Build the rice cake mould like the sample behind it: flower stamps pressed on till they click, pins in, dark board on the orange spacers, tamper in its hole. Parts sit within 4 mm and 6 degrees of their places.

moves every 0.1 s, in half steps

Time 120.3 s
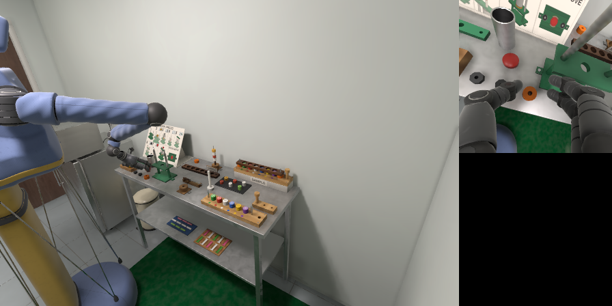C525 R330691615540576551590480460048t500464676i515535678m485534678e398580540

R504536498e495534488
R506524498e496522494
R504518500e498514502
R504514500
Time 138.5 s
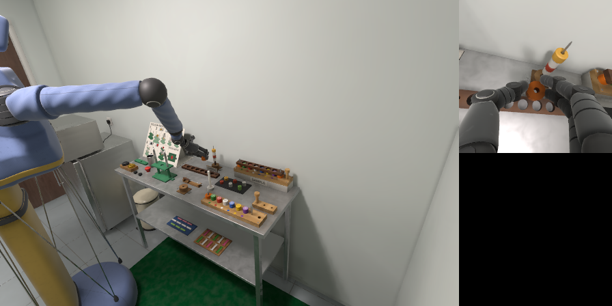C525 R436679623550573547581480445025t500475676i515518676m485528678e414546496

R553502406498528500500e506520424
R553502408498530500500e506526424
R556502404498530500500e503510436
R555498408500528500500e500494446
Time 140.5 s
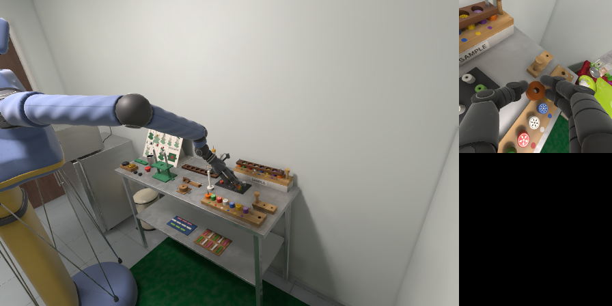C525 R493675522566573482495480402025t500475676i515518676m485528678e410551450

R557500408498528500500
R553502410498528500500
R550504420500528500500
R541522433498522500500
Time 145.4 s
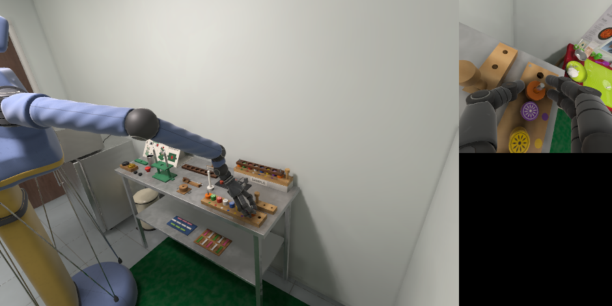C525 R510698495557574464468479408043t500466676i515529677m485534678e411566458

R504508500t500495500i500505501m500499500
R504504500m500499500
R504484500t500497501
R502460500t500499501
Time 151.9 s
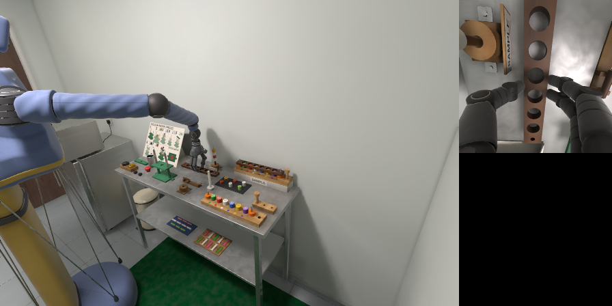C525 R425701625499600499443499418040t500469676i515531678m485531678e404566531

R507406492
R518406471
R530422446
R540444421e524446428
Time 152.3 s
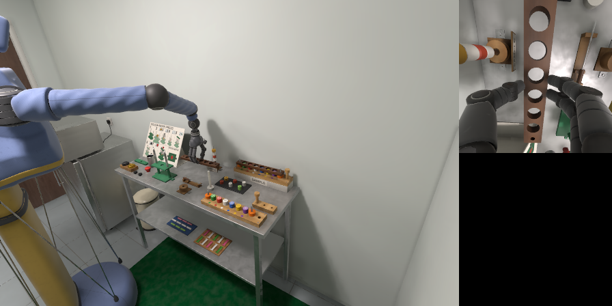C525 R428681619500600499443499418040t500469676i515531678m485531678e409554521

R547462409e522456421
R552472402e519464415
R551472406500502502500e514466417
R549474406
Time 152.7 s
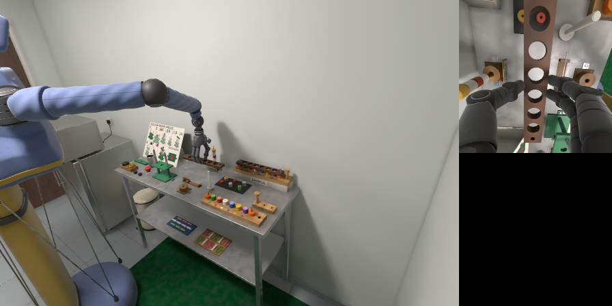C525 R438674599500600499443499418040t500469676i515531678m485531678e413547503

R549470408
R550472404
R550472404
R550474404
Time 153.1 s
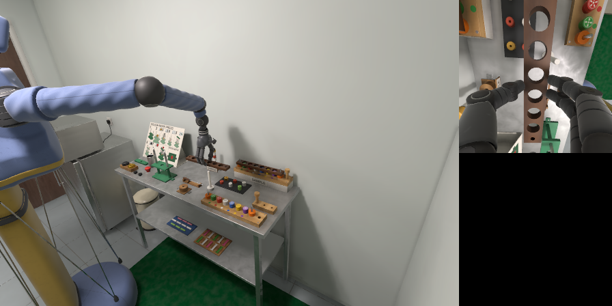C525 R447667579499600499443499418040t500469676i515531678m485531678e414542485

R552474404
R549474406500502500500e494470423
R549474406e494470427
R549472406e491472431
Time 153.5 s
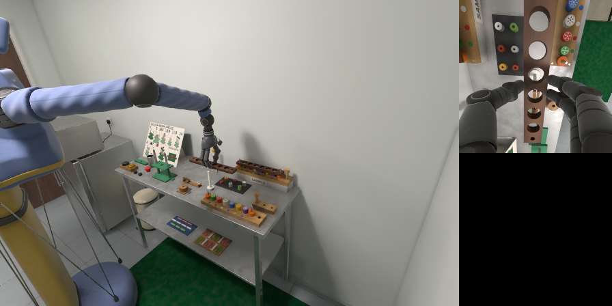C525 R457660559500600500442499419040t500469676i515531678m485531678e413538469

R552474404
R550494402
R552504404500502500500
R549534408
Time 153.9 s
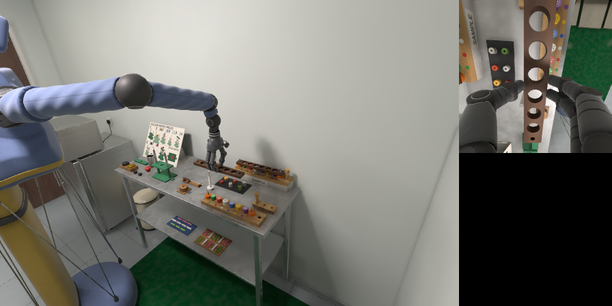C525 R468657539499600500442499419040t500469676i515531678m485531678e411536455

R545558417
R540576427
R533584436e496526480
R528582448
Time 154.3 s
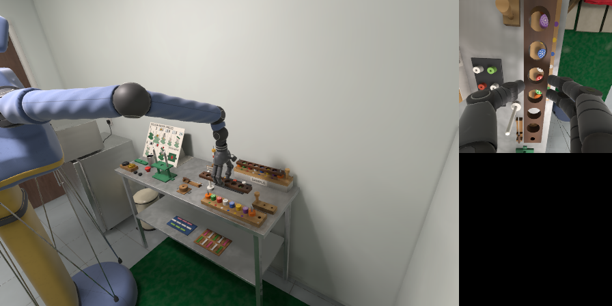C525 R476671523499600499441499419040t500469676i515531678m485531678e410543450

R523568460
R516548471
R510534481
R507522490
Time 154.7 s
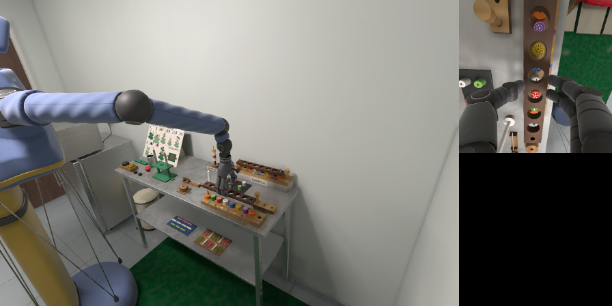C525 R479681516499600499441499419040t500469676i515531678m485531678e410548450

R504516496
hold
R502510500
R504508500
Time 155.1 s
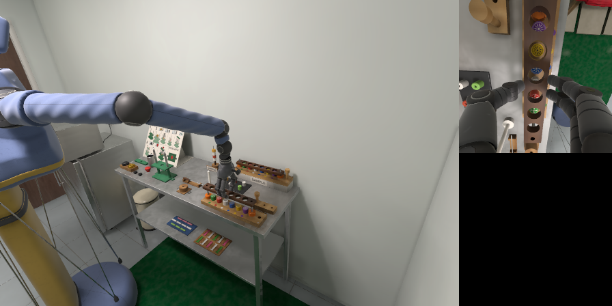C525 R479683516499600499441499419040t500469676i515531678m485531678e410549450

hold
hold
hold
hold
R502512498498500502500
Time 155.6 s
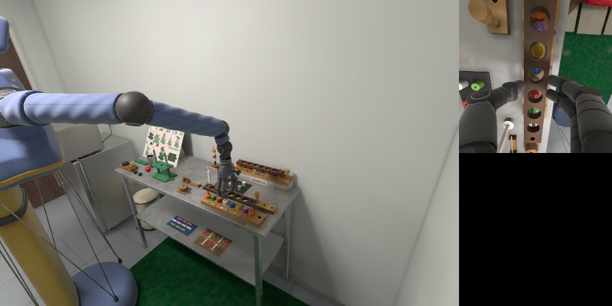C525 R479683516499600499441499419040t500469676i515531678m485531678e410549450

R502516496496500504500
R502518498
R504518498
R504522498
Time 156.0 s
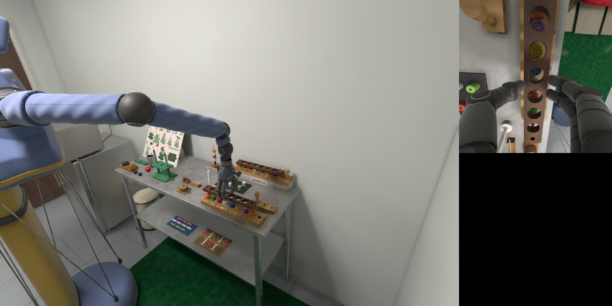C525 R479686516498600497441496419040t500469676i515531678m485531678e411551453

R504526498
R502534500
R502540500
R504536500
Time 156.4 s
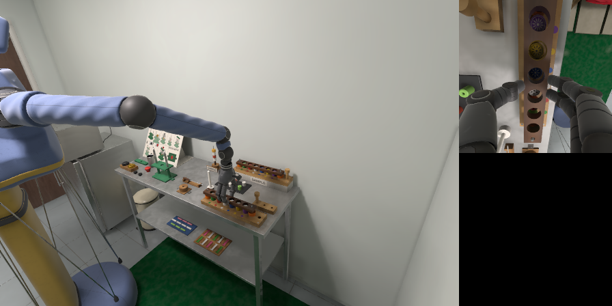C525 R479692515497600497441496419040t500469676i515531678m485531678e411554455

R504526500
hold
hold
R502508498t500517495i500486496m500485496
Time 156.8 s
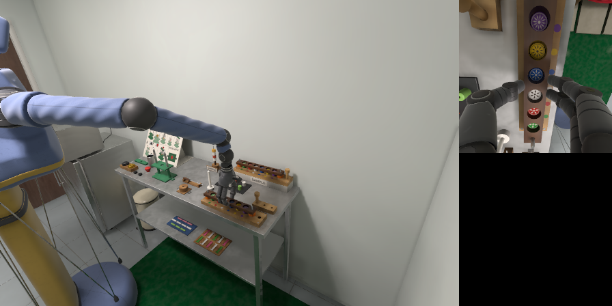C525 R479695516498600497441497419040t500469676i515531678m485531678e411556455

Rt500506499i500495499m500495499
Rt500499500i500501500m500501500
Rt500498500i500502500m500502500
Rt500497500i500503500m500503500
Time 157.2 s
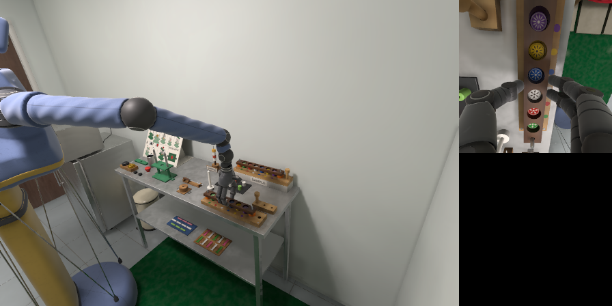C525 R479695515498600498441497419044t500466676i515533678m485533678e411556456

Rt500497500i500503500m500503500
Ri500503500m500503500
Rt500498500
R502498500t500498500
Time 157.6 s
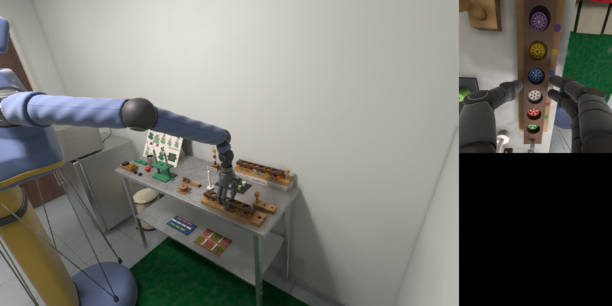C525 R479695515498600497441497419050t500464676i515536678m485536678e411556456

R504480500i500501500
R508462501498498498500t500504500i500496500m500496500
R520464504493492491500m500495500e502464500
R534478505487484485500i500495500m500495500e505466518
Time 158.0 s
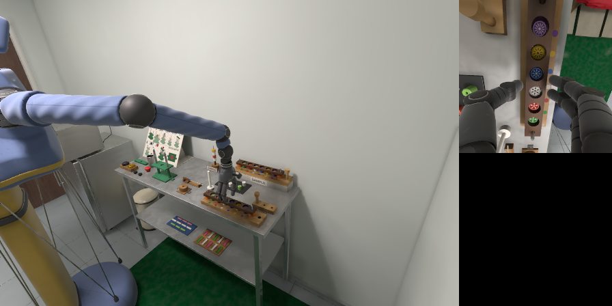C525 R481688516501600496443497418046t500465676i515534678m485534678e411552455

R544488507483480481500t500499500i500500501m500499500
R548492506484478479500t500508499i500494499m500494499
R550492504484478477500t500503500i500497500m500498500e503488510
R548492504482478477500t500509498i500492498m500493498
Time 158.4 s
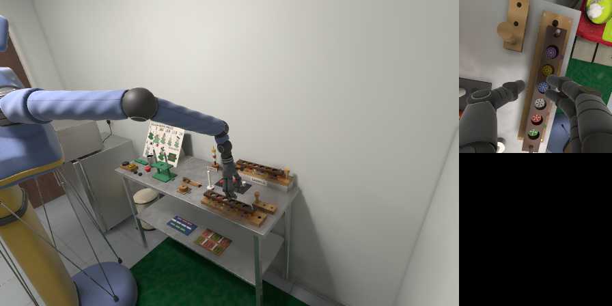C525 R490685517517598486456494411036t500471676i515529678m485529678e412548461

R546492504482478477500t500498501i500500501m500500501
R548490506482478477500t500498501e498512494
R546492504482478477500i500503501e499516492
R546492502482478477500m500501500
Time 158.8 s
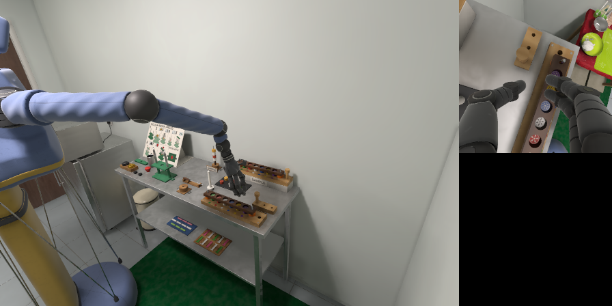C525 R500682517535591477469488406036t500470676i515529678m485529678e413551463

R550488506484476477500
R546494506484476479500e500498498
R546492504484478477500e497512490
R544494501484480477500e499510488
